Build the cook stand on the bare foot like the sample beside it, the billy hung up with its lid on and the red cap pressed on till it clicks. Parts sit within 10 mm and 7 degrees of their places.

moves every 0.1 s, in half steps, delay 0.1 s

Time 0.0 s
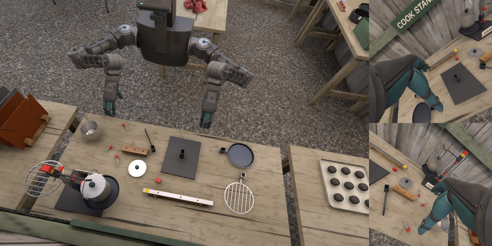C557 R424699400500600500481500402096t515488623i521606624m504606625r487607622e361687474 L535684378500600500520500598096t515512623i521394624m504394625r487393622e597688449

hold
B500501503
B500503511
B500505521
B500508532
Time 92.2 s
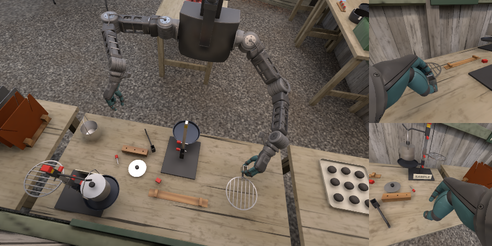C557 R421713410524595479434500424019t515523625i515571626m507544574r490540566e401664526 L591730332447585495525522594022t517469624i523431625m506434625r490458556e655696442

L426420524
L426420524497498502500e499476487
L426420524e494476483
L426420524497500502500
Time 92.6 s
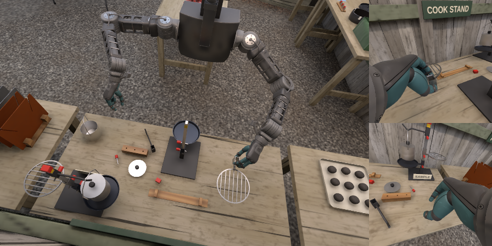C557 R421713410524595479434500424019t515523625i515571626m507544574r490540566e401663526 L575713337447584493524523594022t517469624i523431626m506434625r489457556e654691439

L424420525496500500500t499470487
L426420524496498500500
L426422524497498502500
L426420524497498502500
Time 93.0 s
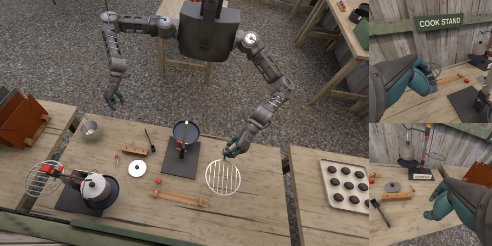C557 R421713410524595479434500424019t515523625i515571626m507544574r490540566e401664526 L559696343447584491522524594022t517469624i523431626m506434625r489457556e649688433

L426420524t498471487
L426420524496498500500
L426420524
L426420524497498502500e446464465
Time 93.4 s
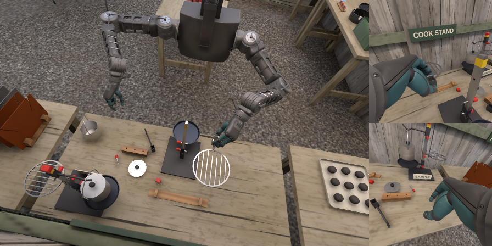C557 R421713410524595479434500424019t515523625i515571626m507544574r490540566e401664526 L542679348447584489521526594022t516469623i523431626m506434626r489457556e638684425

L427422523e445460467
L427422523496498500500
L427422525
L428430524496498500500
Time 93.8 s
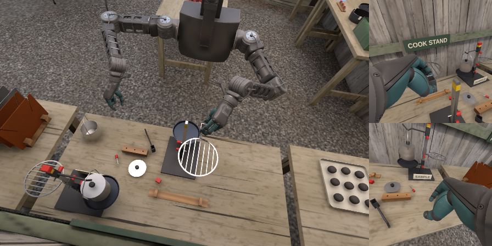C557 R421713410524595479434500424019t515523625i515571626m507544574r490540566e401663526 L526662353447584487520527594022t516469623i523431626m506434626r489457556e625675419

L433444521
L449472516498498501500
L476508510
L495524503
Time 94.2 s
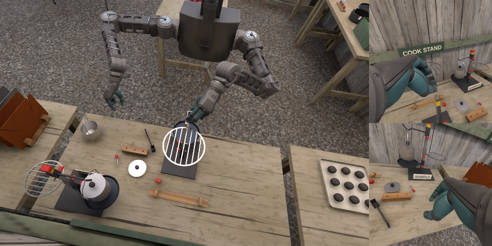C557 R421713410524595479434500424019t515523625i515571626m507544574r490540566e401663526 L514653358447583486518528594022t515469623i523431625m506434626r489457556e616671416

L500514500
Lt499471489i499517495m500518492
hold
hold
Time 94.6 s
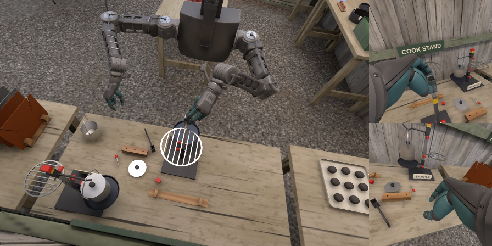C557 R421713410524595479434500424019t515523625i515571626m507544574r490540566e401663526 L513656358447583486518528594022t515470624i523431625m506434626r489457556e616672416

L501502502497500499500
L500504504t501470488i499515495
L500506504497500499500
L500508504496500500500
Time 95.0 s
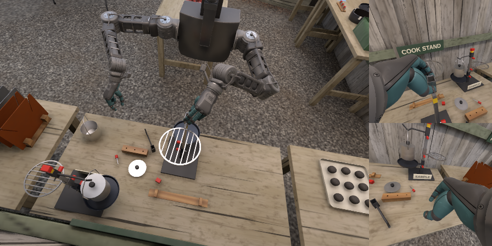C557 R421713410524595479434500424019t515523625i515571626m507544574r490540566e401663526 L513657358447584486518528594022t513470624i524433625m506434626r489457556e617673417

L499510505495500499500e510498501
L499508505e507496500
L499506503t503469487m499518491e503504501
L500508500
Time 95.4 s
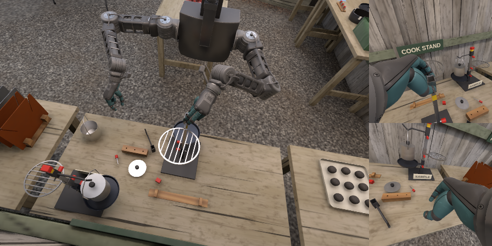C557 R421713410524595479434500424019t515523625i515571626m507544574r490540566e401664526 L513660359448584484519529594022t513470624i524433625m507434626r489457556e618673417

L500510500
L502510499
L502510499
L500510500
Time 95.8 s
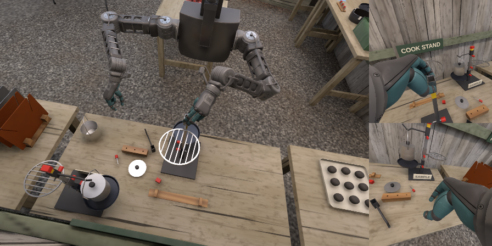C557 R421713410524595479434500424019t515523625i515571626m507544574r490540566e401664526 L513662359448584484519529594022t514470624i524432625m507434626r489457556e619675417

L500510500
L500510500t503470488
L501508497
hold
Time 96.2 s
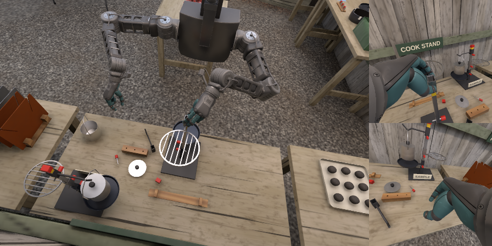C557 R421713410524595479434500424019t515523625i515571626m507544574r490540566e401664526 L513665359448584484519529594022t515470624i524432625m507434626r489457556e619676417

hold
hold
hold
hold
hold
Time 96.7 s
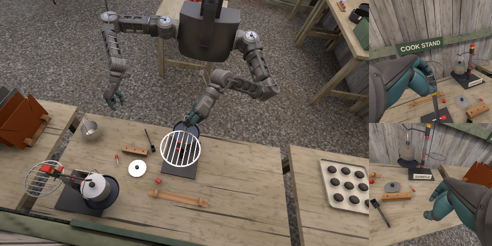C557 R421713410524595479434500424019t515523625i515571626m507544574r490540566e401664526 L513665359448584484519529594022t515470624i524432625m507434625r489457556e619676417

L499496498
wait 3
L501508497t503468487i497516495m499516493
L501532497
L502558499
L500570500
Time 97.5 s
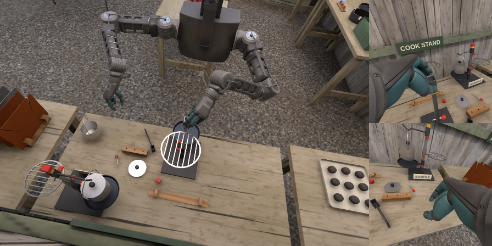C557 R421713410524595479434500424019t515523625i515571626m507544574r490540566e401664526 L513670359448584484518529594022t517470624i523432625m506434625r489457556e620680418

L500576500
L500576500
L500576500
L500576500
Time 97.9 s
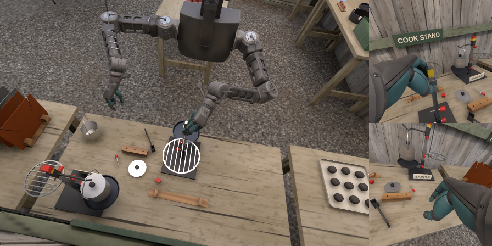C557 R421713410524595479434500424019t515523625i515571626m507544574r490540566e401664526 L513686359448584484518529594022t517470624i523431626m506434625r489457556e623689422

L500576500
L500572500
L500562500
L500548500
